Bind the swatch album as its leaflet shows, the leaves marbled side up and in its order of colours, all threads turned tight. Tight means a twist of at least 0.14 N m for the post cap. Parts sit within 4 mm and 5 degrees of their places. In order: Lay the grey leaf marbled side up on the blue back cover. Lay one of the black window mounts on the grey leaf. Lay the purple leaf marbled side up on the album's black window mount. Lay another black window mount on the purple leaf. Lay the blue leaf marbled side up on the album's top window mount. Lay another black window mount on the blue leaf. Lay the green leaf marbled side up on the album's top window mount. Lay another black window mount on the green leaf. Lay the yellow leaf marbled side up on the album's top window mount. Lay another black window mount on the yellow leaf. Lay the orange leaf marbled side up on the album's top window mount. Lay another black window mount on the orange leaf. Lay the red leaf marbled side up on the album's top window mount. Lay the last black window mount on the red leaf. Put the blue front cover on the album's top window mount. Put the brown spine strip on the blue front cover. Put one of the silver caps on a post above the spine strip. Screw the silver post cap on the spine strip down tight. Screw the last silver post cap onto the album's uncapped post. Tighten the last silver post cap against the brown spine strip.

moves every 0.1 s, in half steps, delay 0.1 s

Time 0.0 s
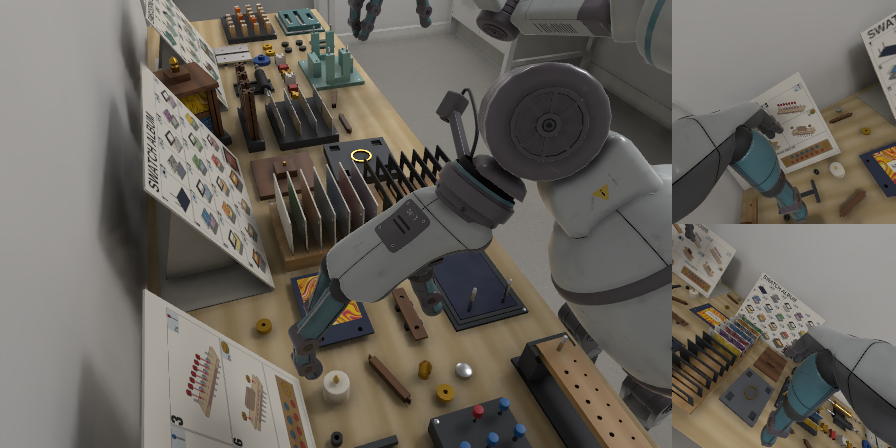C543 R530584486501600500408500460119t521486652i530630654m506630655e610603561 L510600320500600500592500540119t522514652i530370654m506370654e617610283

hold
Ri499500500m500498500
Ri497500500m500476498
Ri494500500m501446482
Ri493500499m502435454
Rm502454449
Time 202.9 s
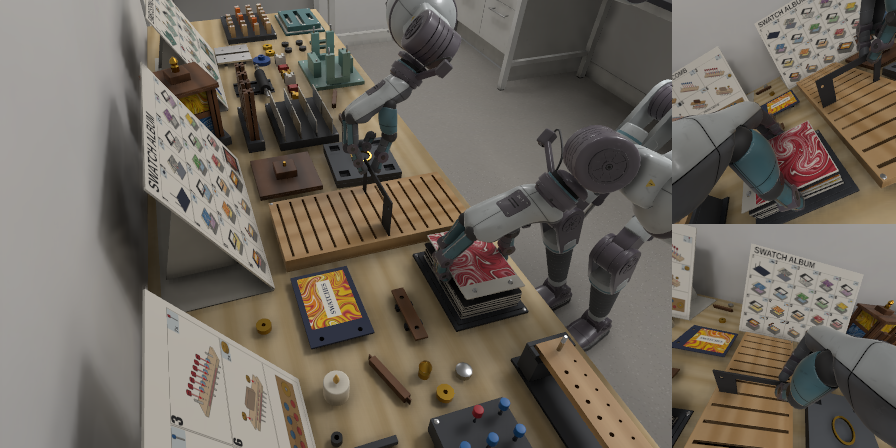C543 R517635440502595470400499492000t522545653i525571655m509554593e556586575 L559647386490599508595507530097t521503654i530384655m506385654e697622360

hold
hold
hold
hold
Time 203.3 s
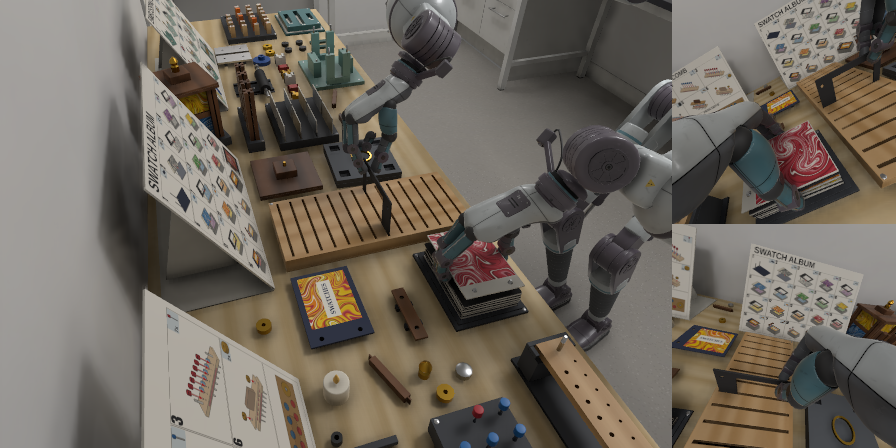C543 R517636440502595470400499492000t522545653i525571655m509554593e556586575 L559647386490599508595507530097t521503654i530384655m506386654e697622360

hold
hold
hold
Rt500502500i500498500 L498504500504500501500
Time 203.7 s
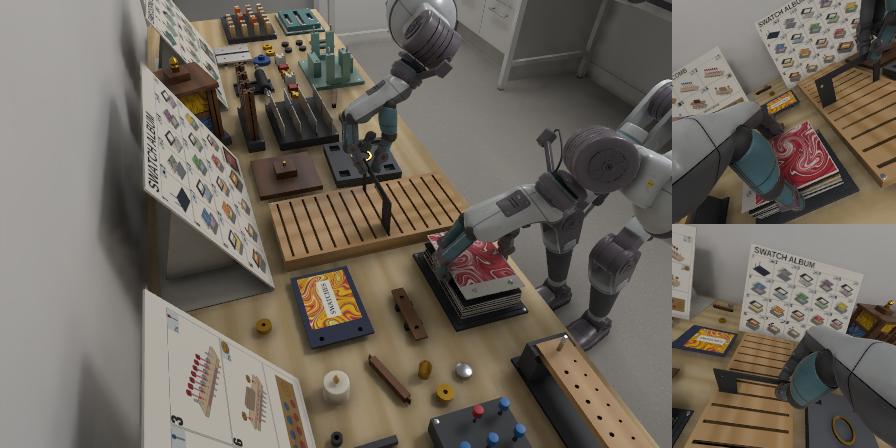C543 R517636440502595470400499492000t522545653i525571655m509554593e556586575 L559647386490599508595507530097t521503654i530384655m506386654e697622360

Rt500504500i500496500 L498500500508498502500
Rt500504500 L498500498507498504500
Rt499504500i500496500 L500500500
Rt500503499i501497499 L500500500502500500500
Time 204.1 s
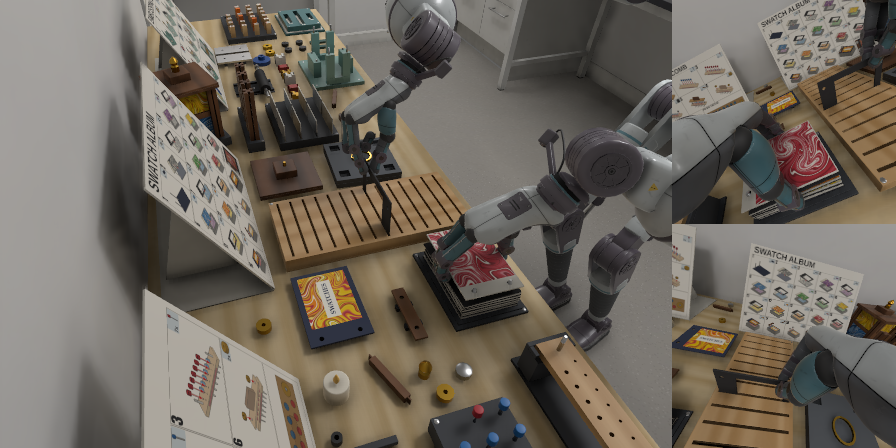C543 R517636440502595470400499492000t521548654i524569655m509554593e556586575 L559647386489599512595507531097t521503654i530384655m506386654e698623360

Rt501510496i502490496m500500497
Rt502516493i503484493m500499496
Rt502516493i503484493m500500496
Rt502516494m500500496
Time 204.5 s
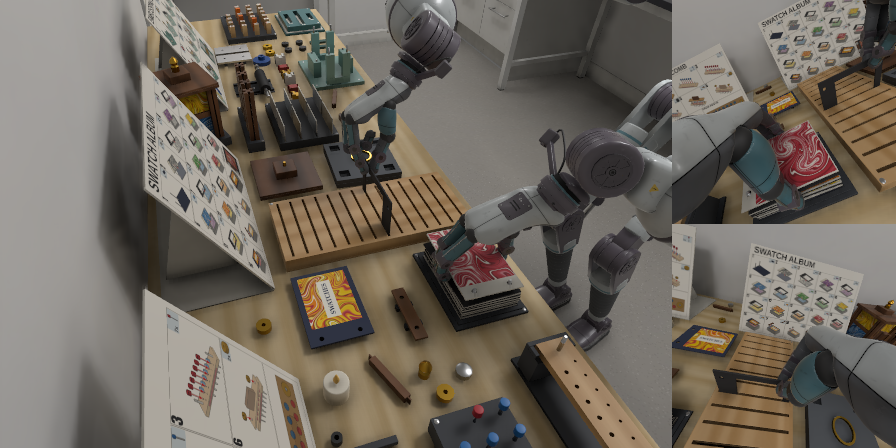C543 R517636440502595470400500492000t522549652i525567654m509554589e556586575 L559647386489599513595507531097t521502654i530384655m506386654e698622360

Rm500500496
Rm500500496
Rm500500496 L500502500
hold
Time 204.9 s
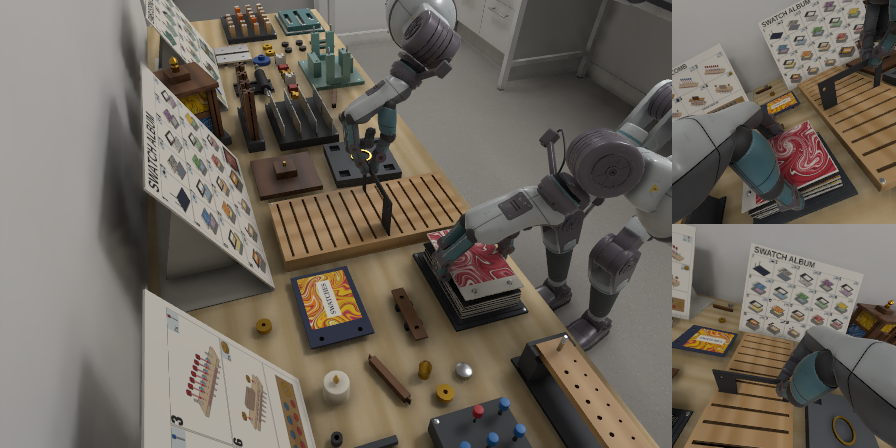C543 R517636440502595470400500492000t522550652i526567654m509554584e556586575 L559647386489599513595507531097t521502654i530384655m506386654e698622360

Rm500500496
hold
hold
Rm500502498 Lt501491501i499507501m500501500
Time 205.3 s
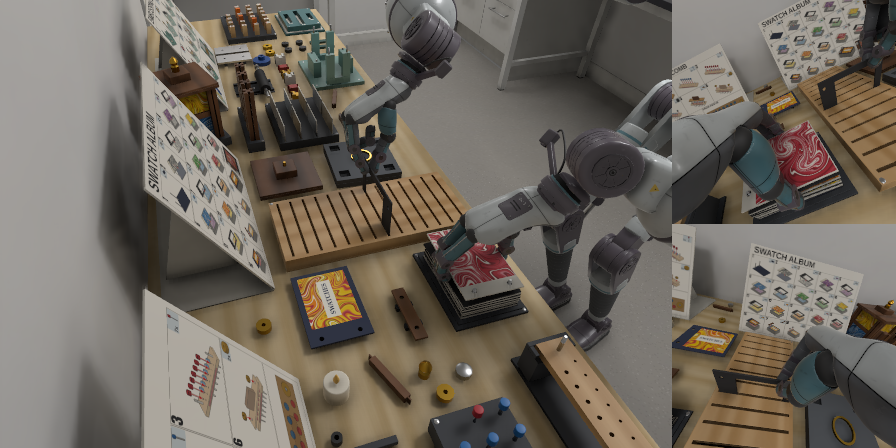C543 R517636440502595470400500492000t522550652i526567654m509554580e556586575 L559647386489599513595507531097t521502654i530384655m506386654e698622360

Lt500499500i500501500m500501500
Lt500501500i500499500m500499500
hold
Lt500500501i500499500m500498500
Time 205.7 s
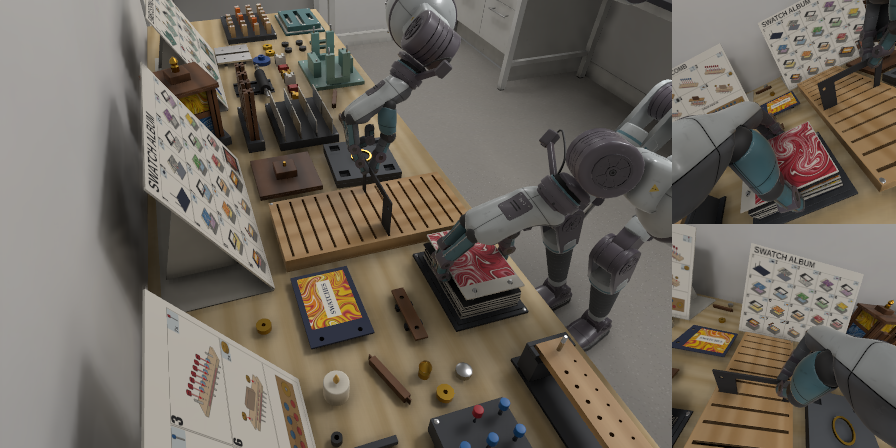C543 R517636440502595470400500492000t522550652i526567654m509556578e556586575 L559647386489599513595507531101t521505653i530382655m506384654e698623360

Lt500500501m500498500
Lt500504500i500495500m500494500
Lt501508498i500490499m500487500
Lt501512496i500491499m500486500
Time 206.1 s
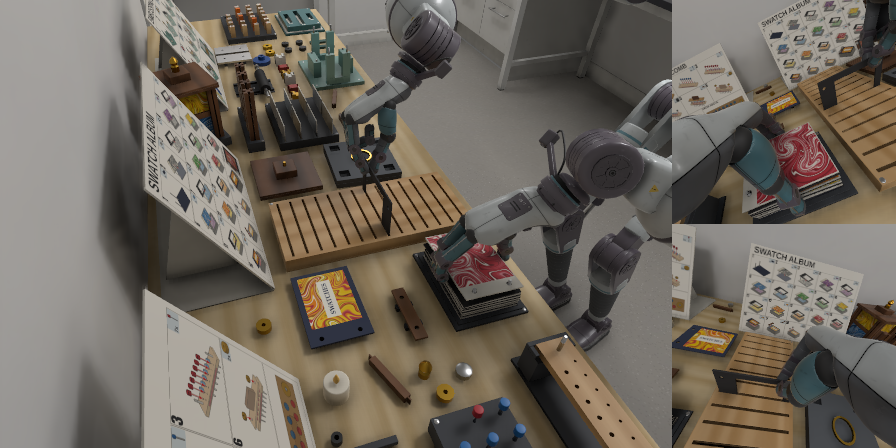C543 R517636440502595470400500492000t522550652i526567654m509556578e556586575 L559647386489599513595507531113t521509653i530376654m506377654e698623360

Lt500512495i500490497m500488498
Rt503516495 Lt500512493i500490495m500490495
Lt500509494i500492495m500493495
Lt500503498
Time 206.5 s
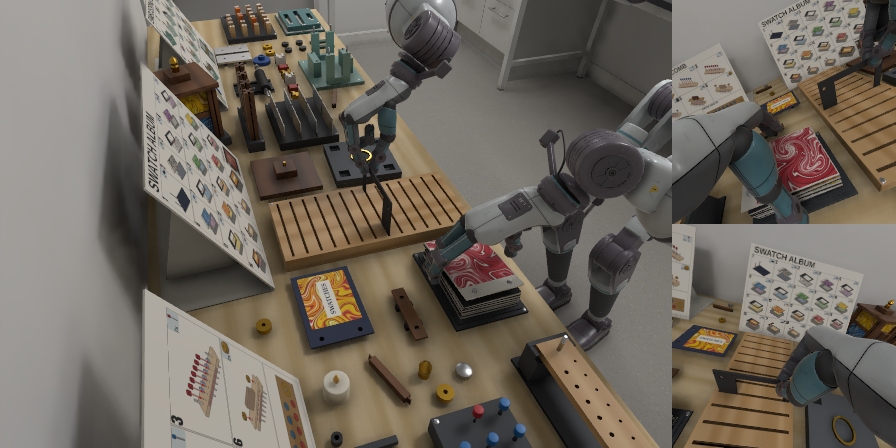C543 R517636440502595470400500492000t522550653i526567654m509556578e556586575 L559647386489599513595507531119t522524646i530363649m506363650e698623360

Lt501499500m500498499
Lt501498501
Lt501499500
Lt499500500
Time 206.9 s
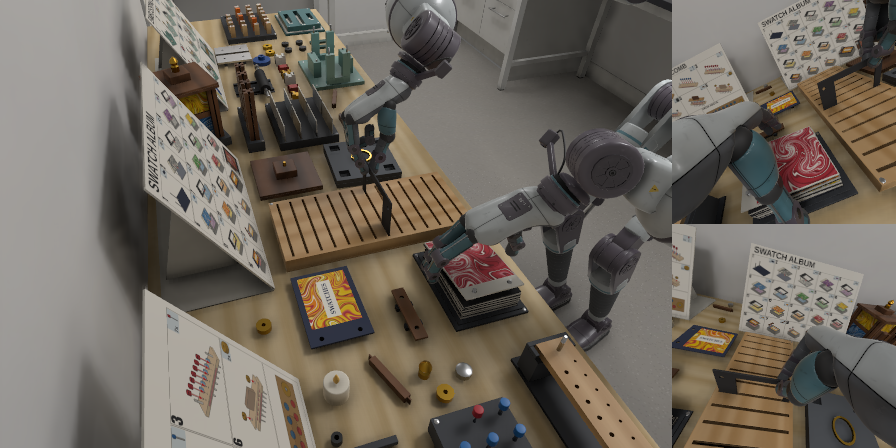C543 R517636440502595470400500492000t522550653i526567654m509556578e556586575 L559647386489599513595507531119t523523646i530362648m506361649e698623360

hold
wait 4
R500488500
R500464500e496478499
R500436500e494464499 L502486500
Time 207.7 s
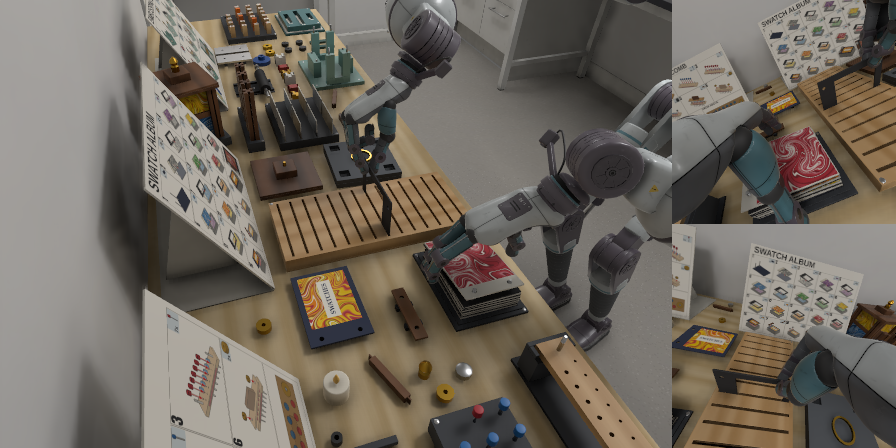C543 R517634440502595470400500492000t522550653i526567654m509556578e556584575 L559647386489599513595507531119t521523646i530362648m506361649e698623360

R500416500e494458499 L502460500500500502500
R500402502e494454499 L502440502496500509500
R500394500e493448493 L506436503490498520500
R500406492504500493500 L507442504486498528500
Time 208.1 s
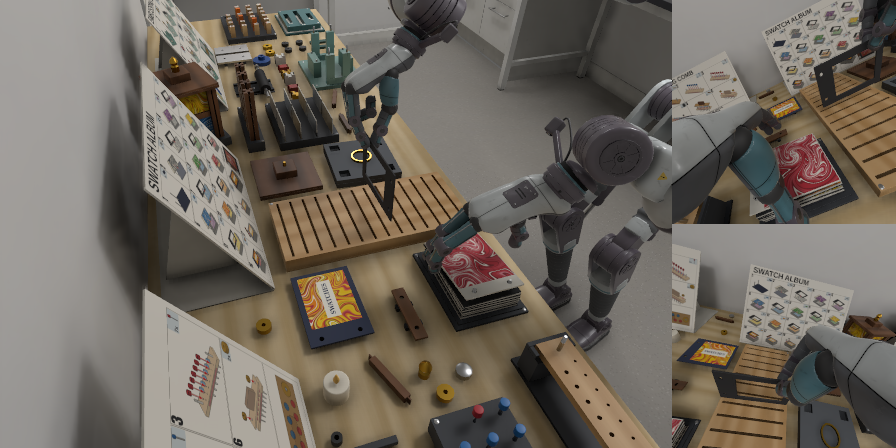C543 R517615440502595469400499492000t522550653i526567654m509556578e555574574 L559638386484598510594512531119t521523646i530362648m506361649e700620358

R499430473505500483500 L507450504484498529500
R496462456507500473500 L506456503484498531500
R494492448509500467500 L504460501484498531500
R495508444509502465500 L504460501484498531500
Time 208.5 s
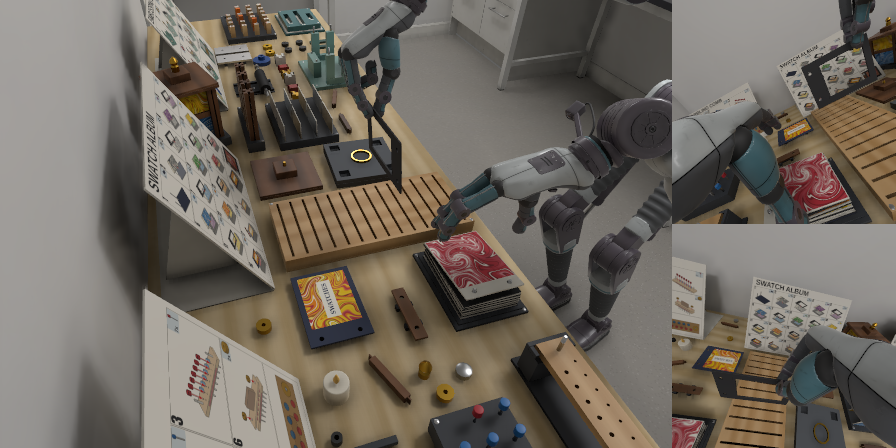C543 R517602434516595473401515493000t522550653i526567654m509556578e553569561 L559626387462592498588537530119t521523646i530362648m506361649e707622358

R495512444511502463500t504516494 L506458503483498533500
R497512444511500465500e507490403 L505458505483498533500e533520509
R499512441509500465500e511490402 L506458503484498531500e528524514
R515510432508502471500 L503460505484498531500e522536521
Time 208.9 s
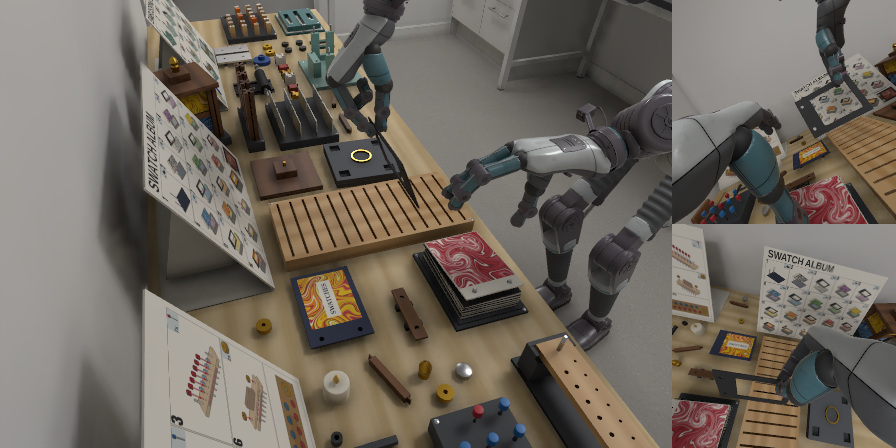C543 R518605421542589480409542495000t523550653i526567654m509556578e554567540 L559616387441580486576560525119t521523646i530362648m506361649e714627360

R540512420506502481500 L497466506485498534500e517546528
R555510417502500490500 L482482507486498532500
R558506422 L461502511487498526500
R548506440 L453518513490498518500
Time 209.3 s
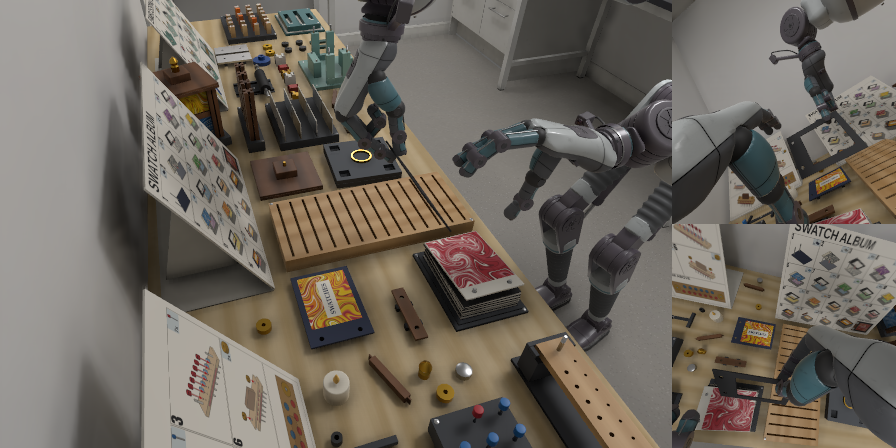C543 R529607402554582483416555497000t523550653i526567654m509556578e559568521 L555609388424561477558579518119t521523646i530362648m506361649e713638368

R532504463 L461520511494500511500
R516502483 L478512506
R507500493 L491504502
hold
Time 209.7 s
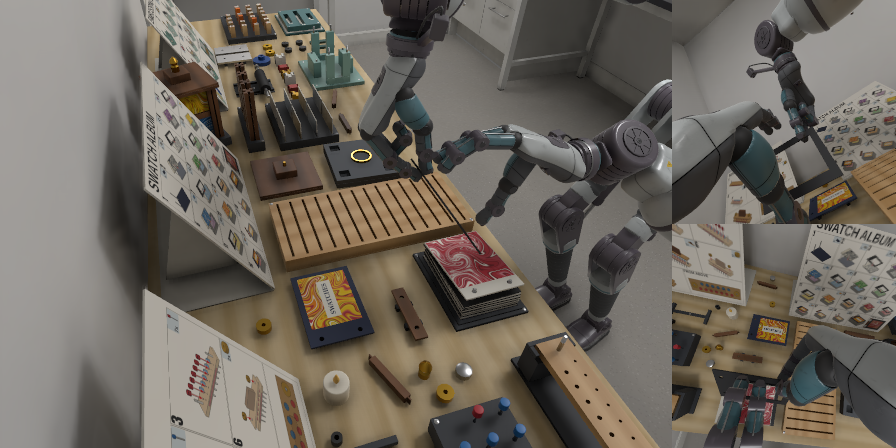C543 R533607397554583483416554497000t523550653i526567654m509556578e560568517 L549612389421557475555582515119t521523646i530362648m506361649e709643373

R502500498
hold
hold
hold
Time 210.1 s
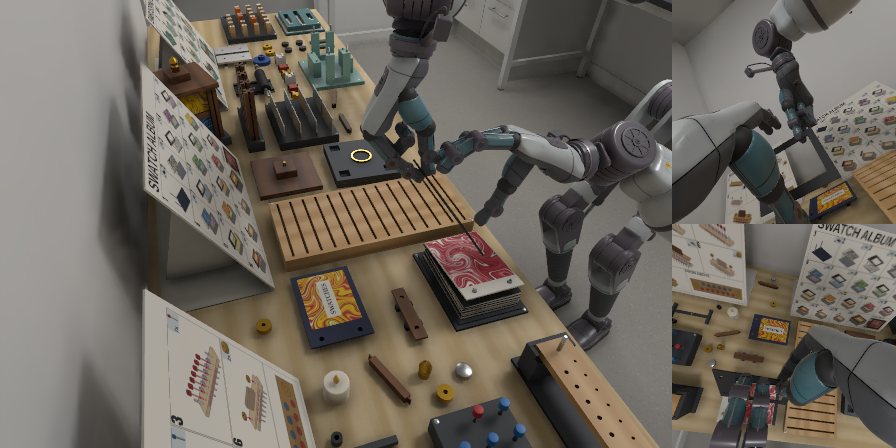C543 R534607397554583483416554497000t523550653i526567654m509556578e560568517 L549612389421557475554582515119t521523646i530362648m506361649e709644373

R496488511e496488511 L497508485502500492500
R493476523 L494518466505500485500
R490468529 L492526449509500477500
R490472529 L490536439510500471500
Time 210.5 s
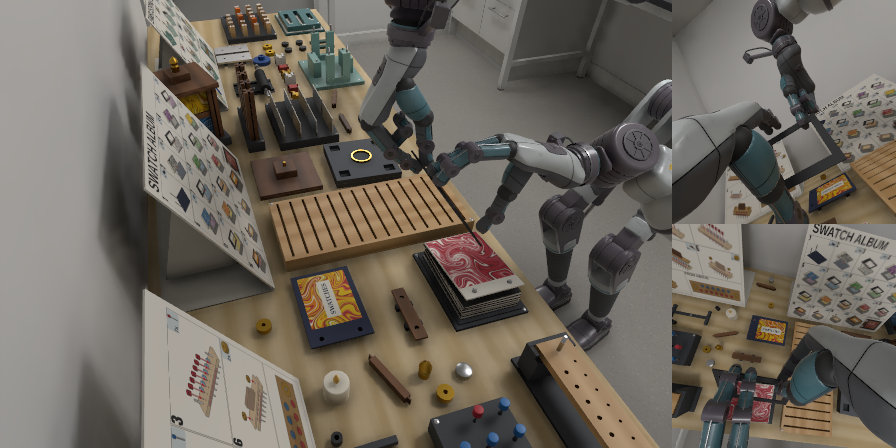C543 R533603401553583482416554497000t523550653i526567654m509556578e559566521 L548616383428565477562576518119t521523646i530361648m506361649e709637368

R494478521 L489534433510502469500
R496488511 L490538437510502469500
R497494506 L495544454509500477500e495456475
R500496502 L497550475504500489500e502486492
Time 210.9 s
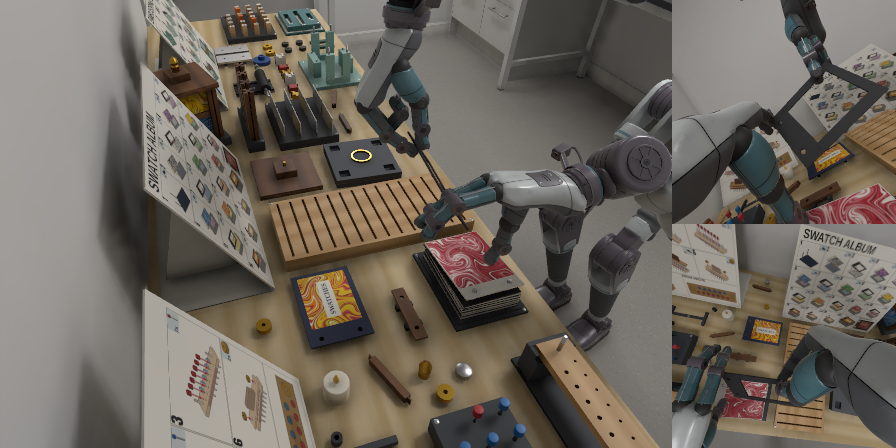C543 R531600404553583483416554497000t523550653i526567654m509556578e558565523 L547625370442580482577560523119t521523646i530361648m506361649e708624360

L500544492
L500532498500500498500
L500522500
L500520500
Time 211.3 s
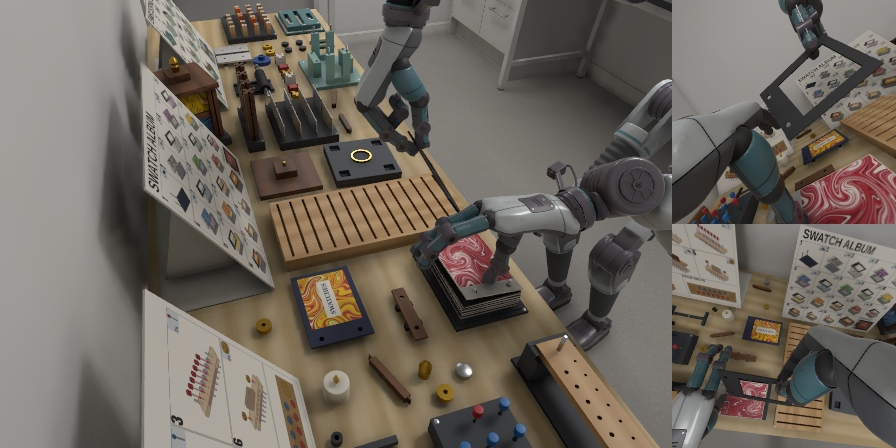C543 R532600404554583483416554497000t523550653i526567654m509556578e558565523 L547633369444581483578558523119t521523646i530361648m506361649e708626360

L500512500
hold
L498502500
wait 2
L500478500
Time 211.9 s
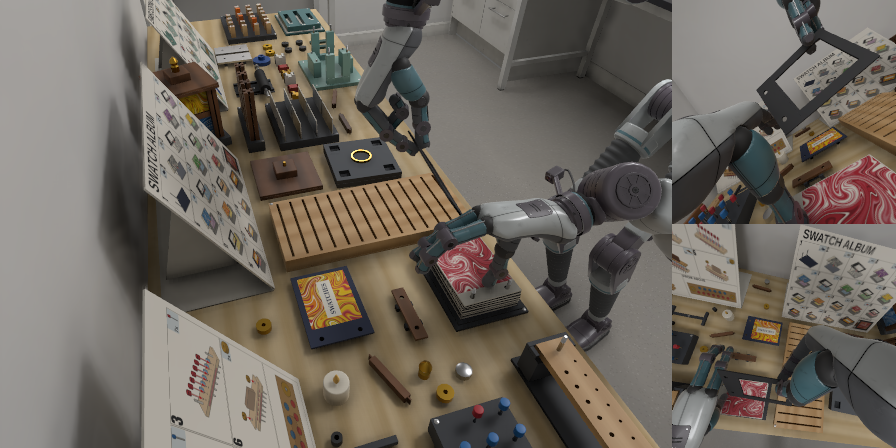C543 R532600404554583483416554497000t523550653i526567654m509556578e558565523 L547634369445581483578558523119t521523646i530361648m506361649e708626361

L501452504499500504500
L504436521496500511500
L508436540494500519500e502516509
L509446559491500527500e506540524
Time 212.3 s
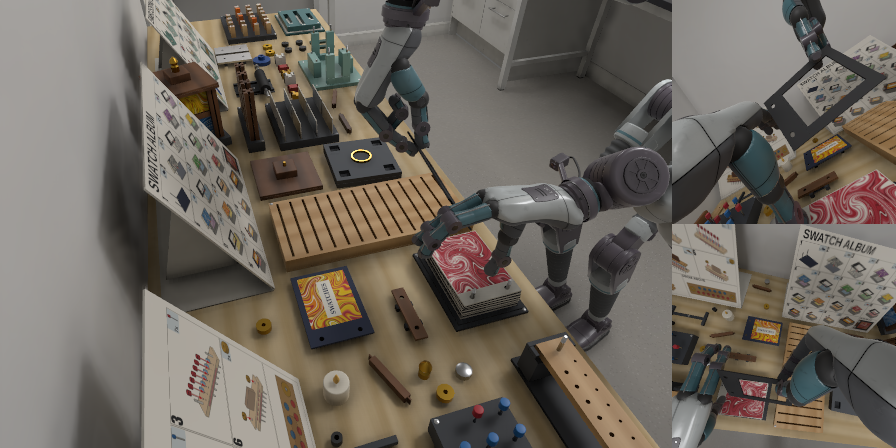C543 R531600405554583483416554498000t522551652i526568654m509556578e558565524 L547624372440578482575563522119t521523646i528362648m506361649e709626361

R505502493500500500500t507515495 L509458571488500530500i502499500
R507512483 L509468569488500528500
R509524473t511513495i501484494 L507474558489498524500
R510530469 L504482540491498517500i502500500
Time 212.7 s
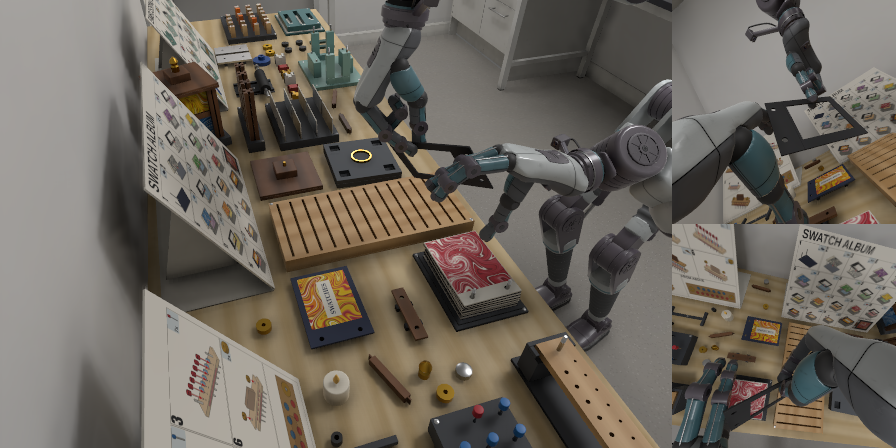C543 R532602402554583483416554497000t514553651i526566654m509556578e559566521 L549613386424561477558580518119t521523646i530361648m506361649e710640370

R510530469t508512496 L502490523494498509500
R509524477 L500496512495500505500
R507516485 Li501500500
R504508493 L499500504i500500501
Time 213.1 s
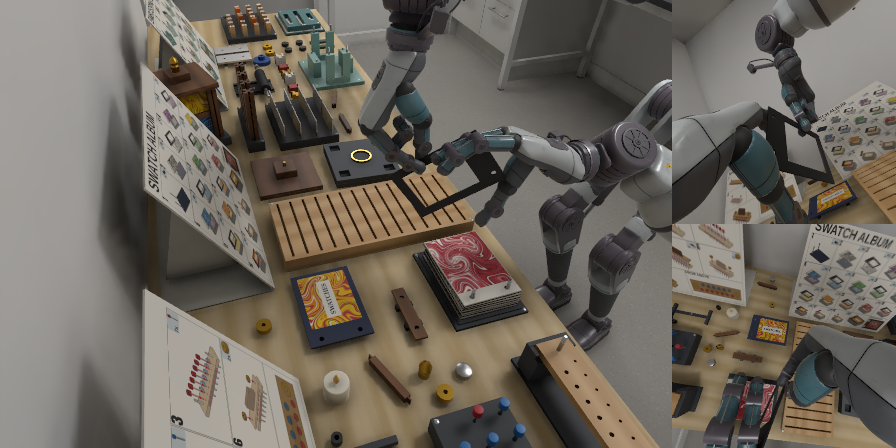C543 R533607398554582483416554497000t509555649i526560652m509556578e560568517 L549612389421556475554583516119t521523646i531361648m506361649e710644373

hold
hold
hold
L501500494i500501500
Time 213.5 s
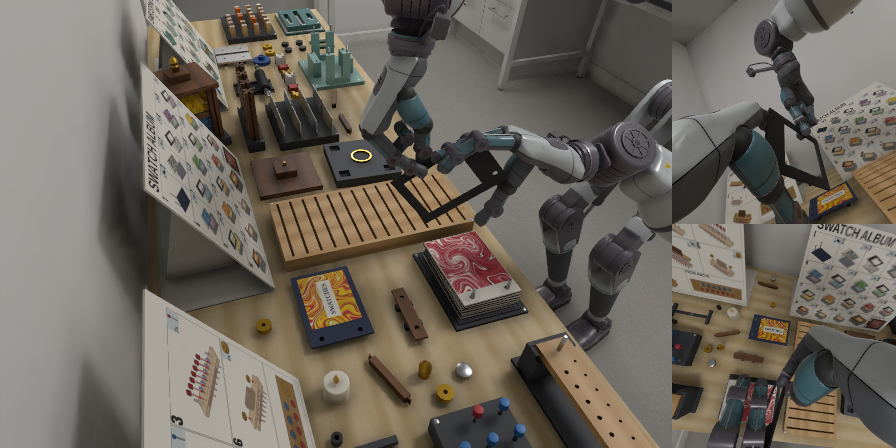C543 R533607397554582482416554497000t509555649i526559652m509556578e560568517 L549612389421556475554583516119t521523646i530360649m506361649e710644373

L503500486
L503500482t501499501i500501500
L505500483
L505500483
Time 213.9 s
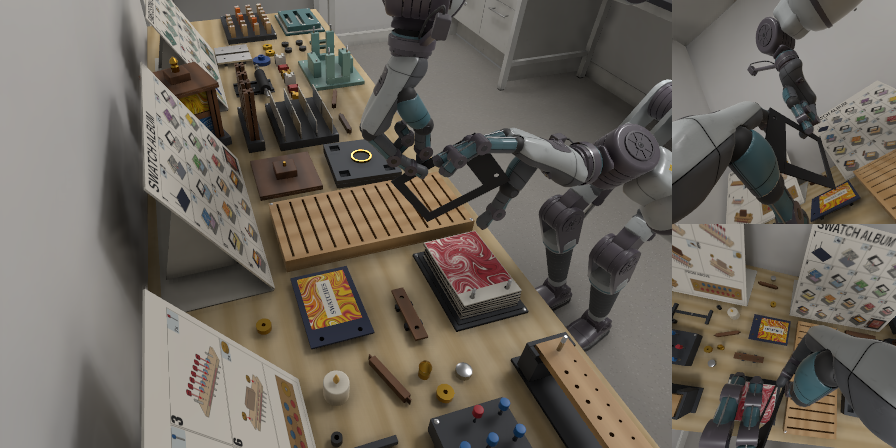C543 R534607397554583483416554497000t509555649i526559652m509556578e560568517 L550612386421556475554583516119t522523647i530362649m506361649e711643372

L505500483
L505500485t499500499e510488490
L504502489e508490491
L502500492
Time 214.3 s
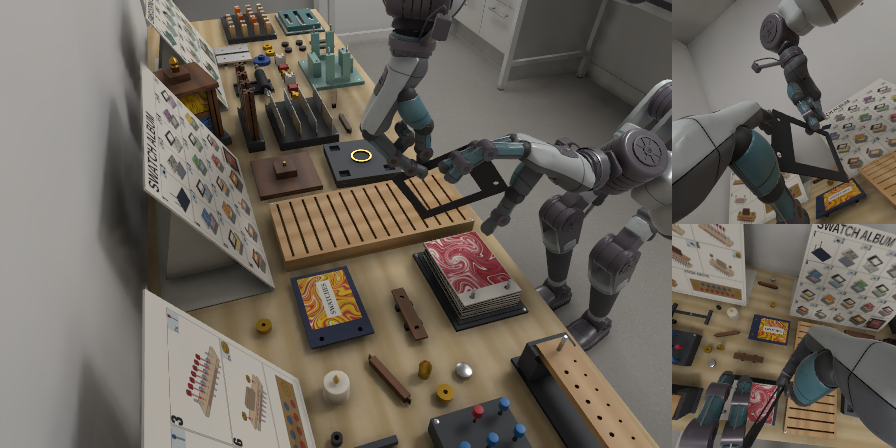C543 R534607397554583483416554498000t510555649i526560652m509556578e560568517 L551612383421556475554583515119t522522647i530362649m506361649e714641370

Lt500501500
R500500500 L500500498
hold
hold
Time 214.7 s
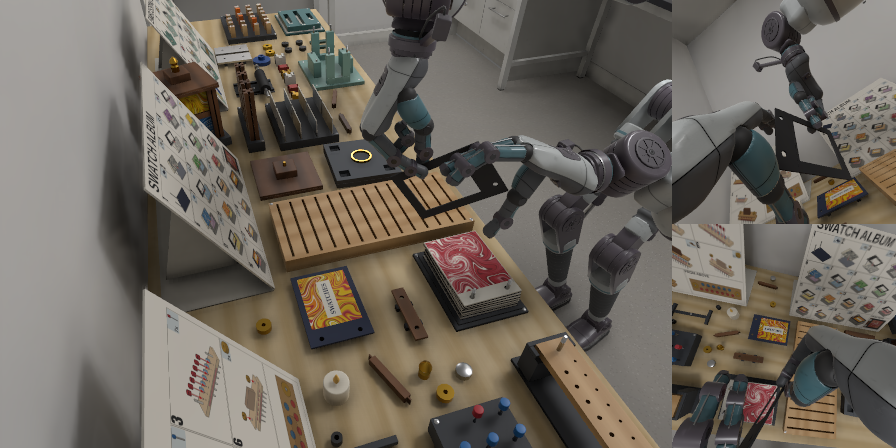C543 R534607397554583483416554498000t510555649i526559652m509556578e560568517 L551612382421556475554583515119t521523647i530362649m506361649e714640370

hold
R481500502 L526494505t500497502i500504502m500503502
R460500506e501488494 L547488511498498500500t500495503i500505503m500505503
R451498511 L545482521492494500500t500495503i500505503m500505503
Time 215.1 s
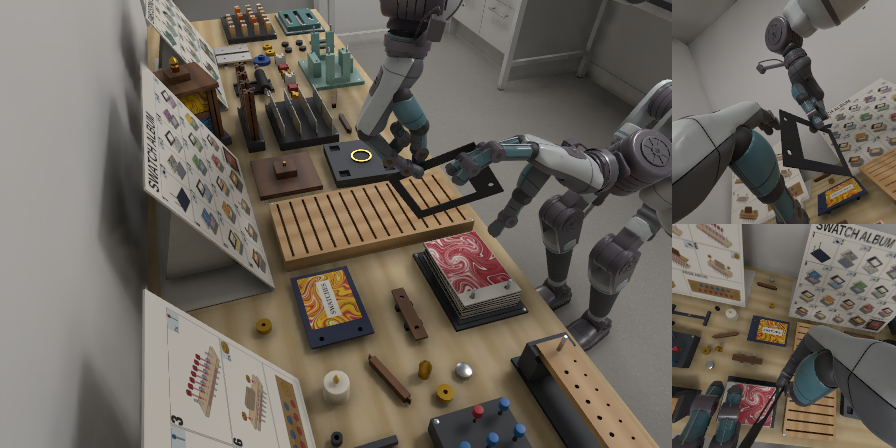C543 R529608398554583483416554498000t510555649i526559652m509556578e560567516 L557611383421556474554583515119t521521648i530365650m506363651e718640369

R451498511500502500500 L527484530484490501500t500495503i500504503m500505503
R451502511502508500500 L504488533477488502500t500496502
R455502512504512501500 L484494531475486501500t500496501i500504501m500502500e458528526
R472500509504516503500 L476494528475484501500t500498500i500501500m500501500e450528529
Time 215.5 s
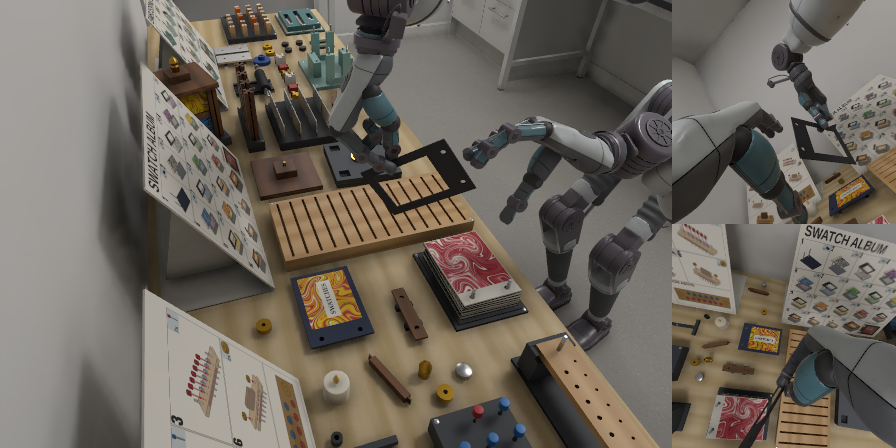C543 R519607400553583482416555502000t510555649i526558652m509556578e561565514 L559608389424550459552585507119t521515651i530370653m506368654e715645373

R489498504504518503500 L476494530477484502500e449528533
R499498504506516501500 L480494531477486502500t500501500e453528534
R502498502506516501500 L480494531475486501500e453526534
R504500503506518501500 L476496528475486501500e453524534
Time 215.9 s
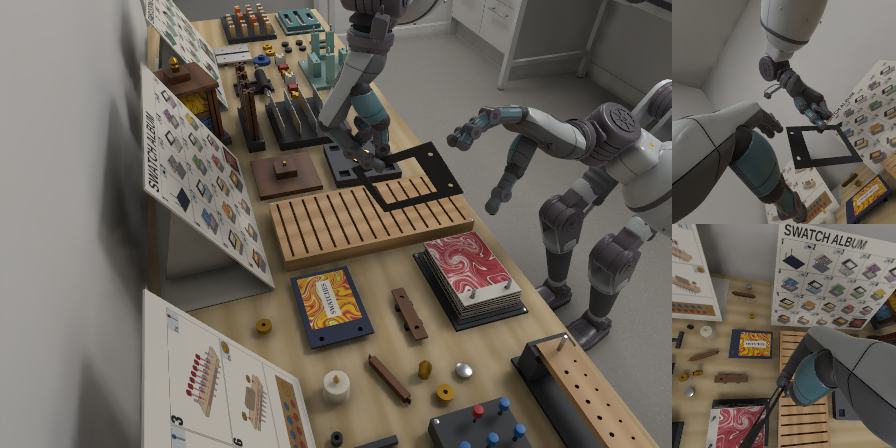C543 R518607401550584478417553515000t510555649i526558651m509556578e562564513 L554606395429541443551586498119t521515651i530369653m506369653e704650380

R502498502506518501500 L475496526475486501500e455520532
R501500504506518501500 L471498523475486501500e455516530
R504500503506516501500 L468498516477486502500e456512528
R504500503506516501500 L462500507477486502500e456508526
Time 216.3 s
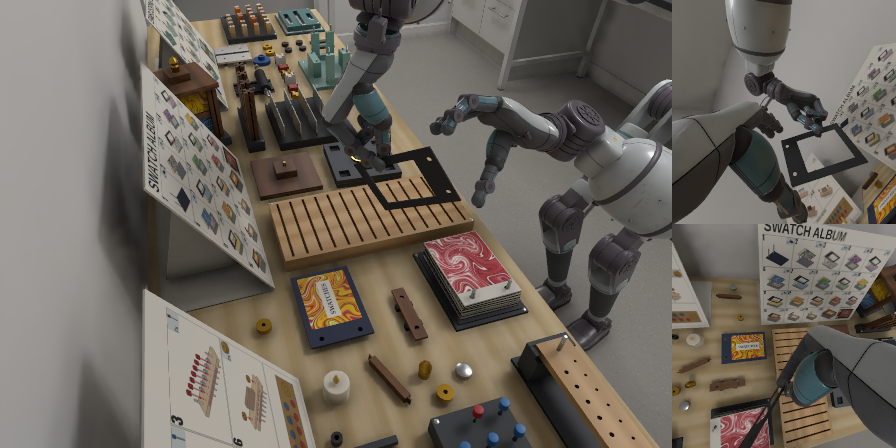C543 R518607401545585475420551530000t510555649i526558651m509556578e562563513 L547605399437527428551585487119t521515651i530369653m506369653e694654387

R504500503504516501500 L461502501477486502500e459504523
R502500502504512501500 L467502500484490501500
R500500502504508499500 L480502500489494502500
R502498500502506498500 L490502498494498501500
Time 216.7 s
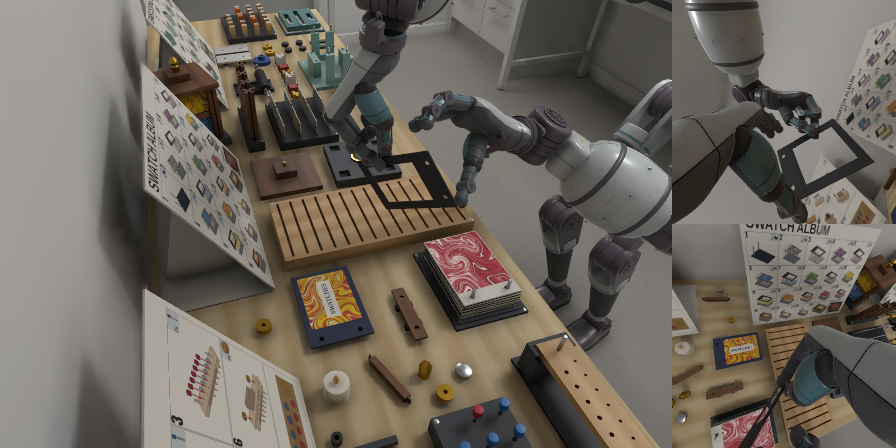C543 R518607402543586473423551538000t510555649i526558651m509556578e562562511 L541605398442518421552583480119t521515651i530369653m506369653e687655391

hold
hold
hold
hold
L487506491
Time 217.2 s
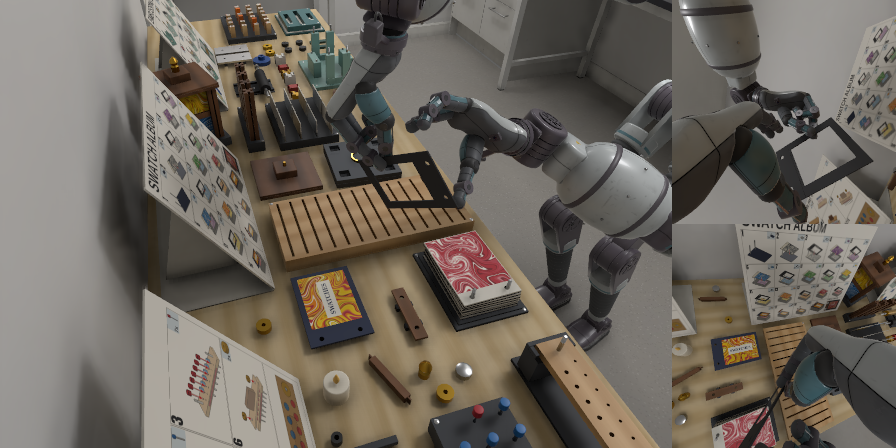C543 R519607402543586473423551539000t510555649i526558651m509556578e562562511 L541605398441517421552583480119t521515651i530369653m506369653e687655391

L475512481502498500500
L470514474
L474510477
L481506480e491492492
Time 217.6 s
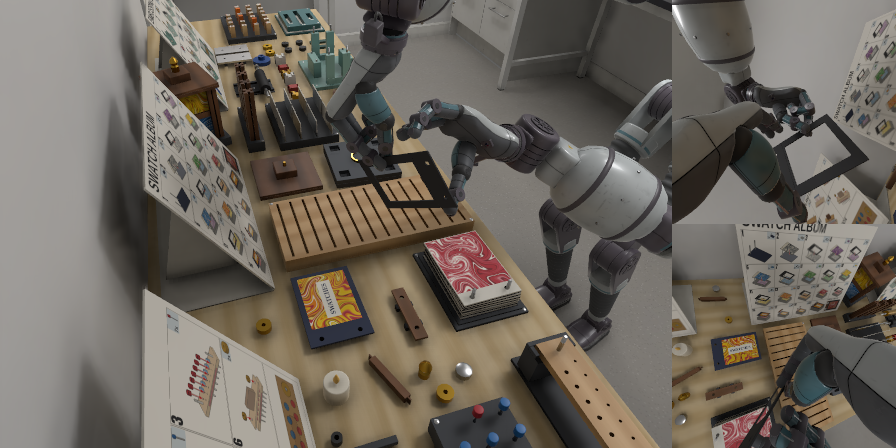C543 R518607402543586473423551539000t510555649i526558651m509556578e562562511 L536607394442518420552584481119t521515651i530369653m506369653e684654392

L489504486e496492491
L496502491
hold
hold
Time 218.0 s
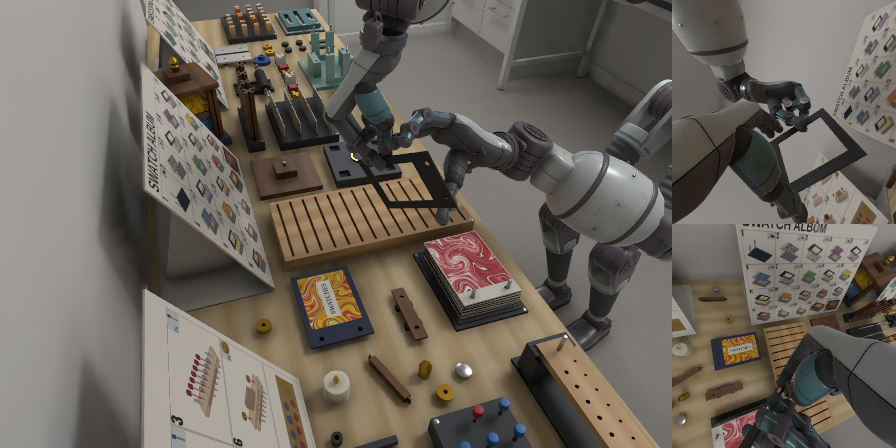C543 R519607402543586473423551539000t510555649i526558651m509556578e562562511 L534608391442518420552584481119t521515651i530369653m506369653e683653391

hold
Lt500497501i500502501m500503501
Lt500494502i500505502m500506501
Lt500491502i500508502m500509501
Lt500491501i500509501m500510500
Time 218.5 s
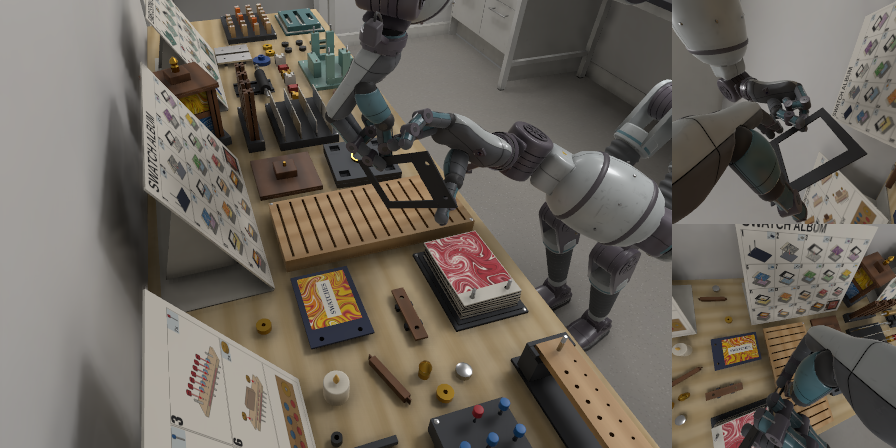C543 R519607402543586473423551539000t510555649i526558651m509556578e562562511 L534608391442518420552584481118t521511653i530373654m506373654e683653391

Li500505500m500505500
Lt500501500i500504500m500505500
Li500504500m500504500
Lt500495501i500501500m500501500
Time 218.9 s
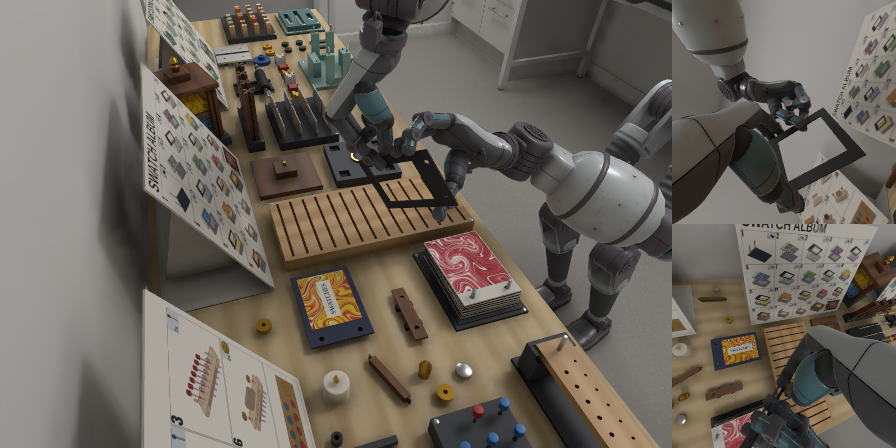C543 R518607402543586473423551539000t510555649i526558651m509556578e562562511 L534608391442518420552583481105t521507653i530381655m506382654e683653391

Lt500487501i500503501m500501500
Lt501480501i500508501m500503500
Lt502480501i500512501m500506500
hold
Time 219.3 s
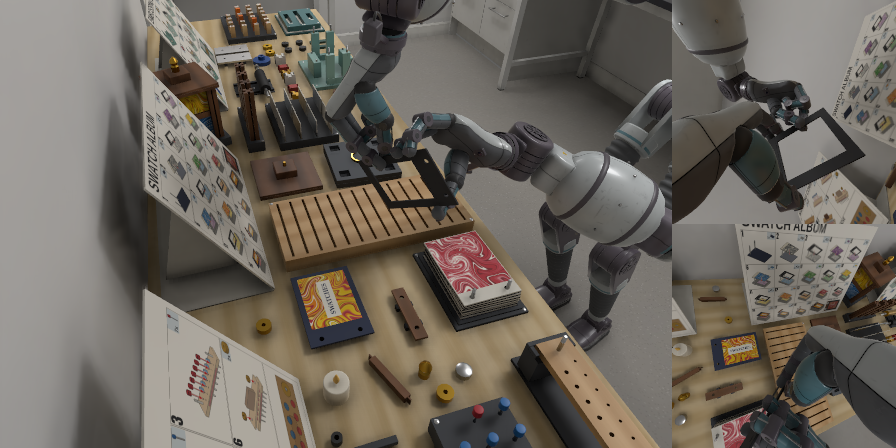C543 R518607402543586473423551539000t510555649i526558651m509556578e562562511 L534608391442518420552583481098t520501653i530382655m506383654e683653391

Lt502481501i499514501m500507500
Lt502483501i499512501m500505500
Lt501484501i500510501
Lt501485501i500508501m500503500
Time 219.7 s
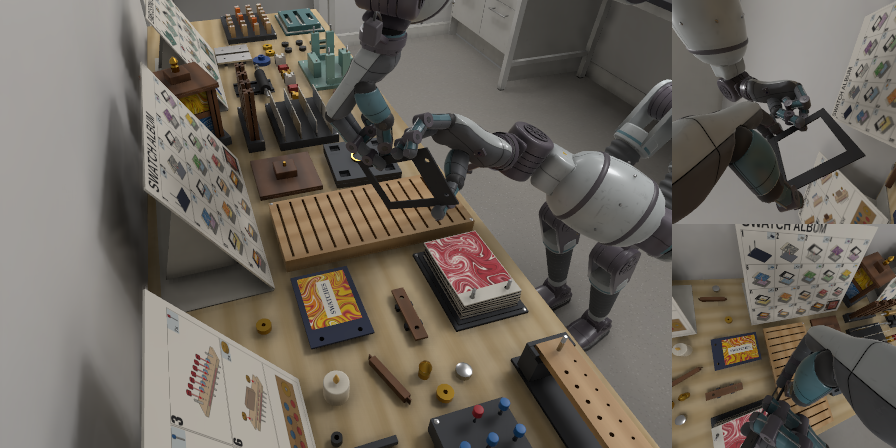C543 R518607402543586473423551539000t510555649i526558651m509556578e562562511 L534608391442518420552583481097t521501653i530383655m506385654e683653391

Lt501487501i500507501m500502500
R500500498498496502500t512508498i501496498m500499501 Lt502489501i500506501
R500500500493490503500t510497501i499506501m500499506 Lt502490501i500505501m500501500
R500498502489484504500t507485503i497518503m500501509 Lt502491501
R500498502485478505500t507482504i497521504m500499511 Li499506501
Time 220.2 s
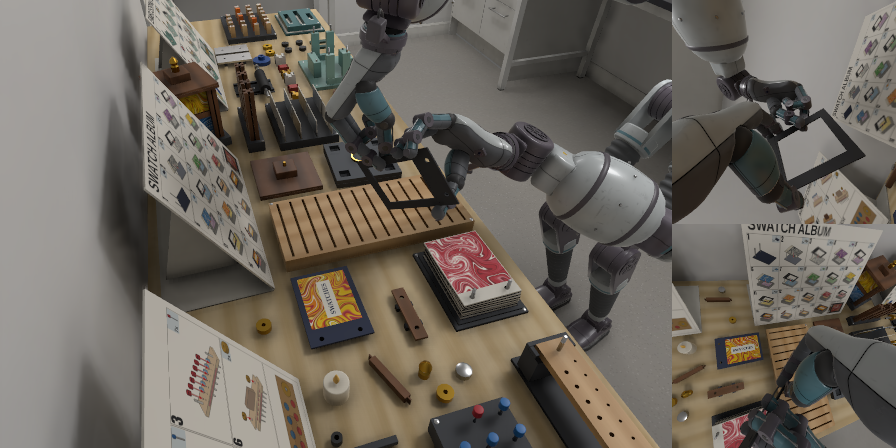C543 R518607402543586472420551531000t510551650i526563652m509555584e561564515 L534608391442518421552583481098t522501653i530382655m506384654e683653391

R498498502482474507500t509482503i497521503m500499509 Lt500491501i499507501
R498496502482472507500t512487502i498514501m500500503
R498494500480472506500t510491501m500500502e487514544 Li500508501m500502500
R500496500478470506500t508493501i500499500 Li501506501
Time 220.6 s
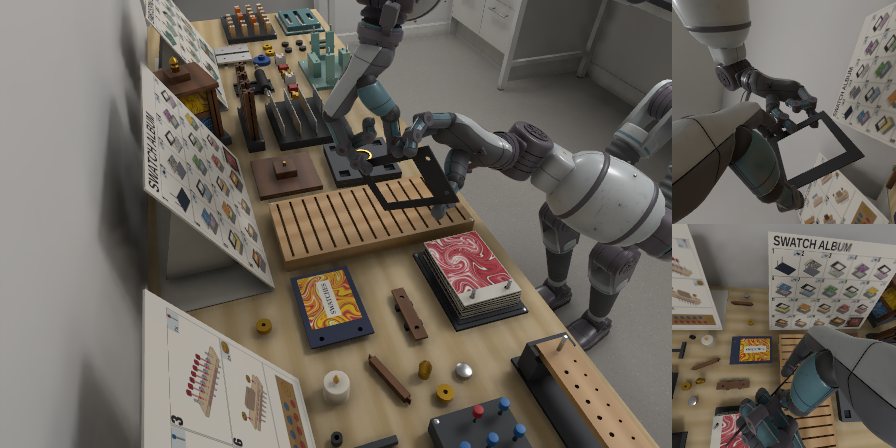C543 R518606402545584470413549507015t523535653i523586655m509555592e558567524 L534607391442518421551584481097t521501653i528382655m506385654e683653391

R498494502480472506500t500502500i500495499
R498494502485478505500t497511498i501489498m500500497
R498494500487484504500t498517496i502485496m500499496 Lt500492501i501505501
R498494502489486504500t500517496i502486496m500500496 Li500506501
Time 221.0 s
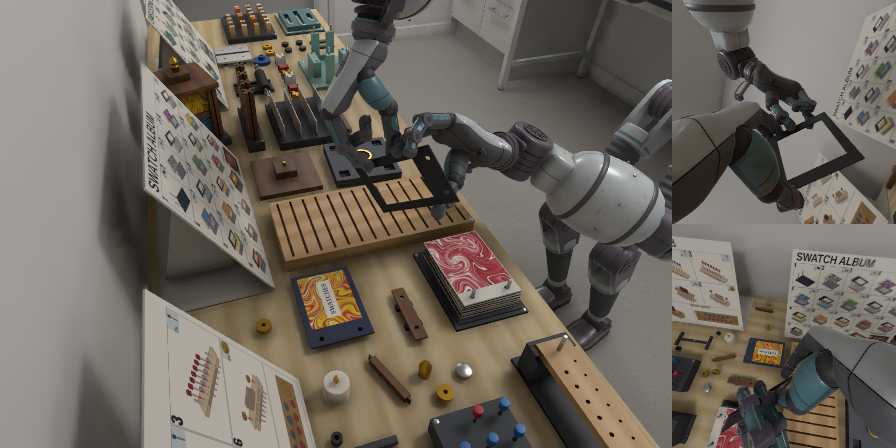C543 R518605402547582468412545485001t522543651i524575653m509554590e556571530 L534608391442518421551584481097t521501653i530382655m506385655e683653391

R491488504491490502500t499494502i499505502m500500503 Li500507501
R487480506496494501500t501497501i500503501m500500502
R485476505498498500500t502500500i500499500m500500497 Lt500492501i500509501
R485476505t500494501i499504501m500500502
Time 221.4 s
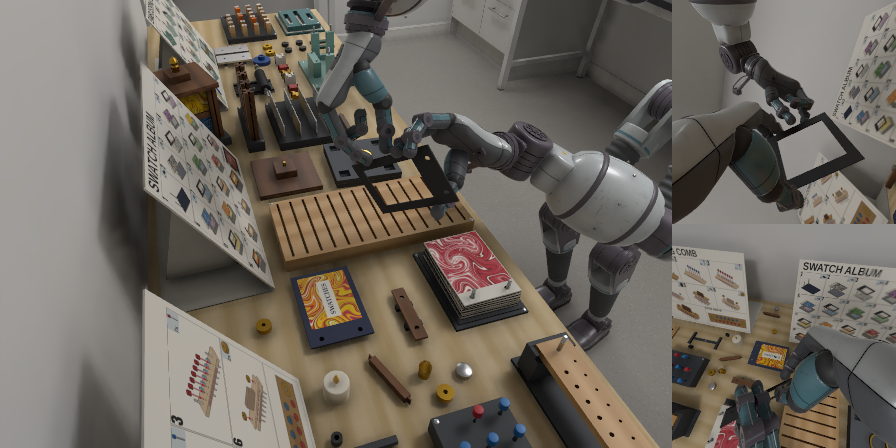C543 R515601403548582468412543479001t522543652i524575653m509554590e556571532 L534608391442518420552584481097t521501653i530382655m506385655e683653391

R487482504m500500503 Li500508501
R493490503m500500503 Li500507501
hold
hold
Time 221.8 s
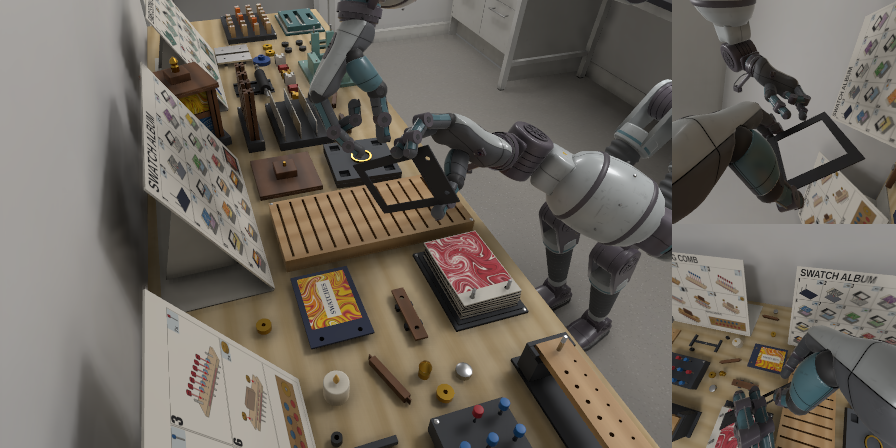C543 R513598404548582468412543479010t521536653i523580655m509554593e556569531 L534608391442518420552583481097t521501653i530382655m506385655e683653391

Rt500499500
R496500511t500496500i500503500 L504502499505500497500
R485500536t500493500i499507500e493498533 L509506496512502492500
R477502563500500502500t500491500i499509500e490504561 L514508492518504489500
R475506587499500504500t500492500i499508500e488510583 L518510491523504486500
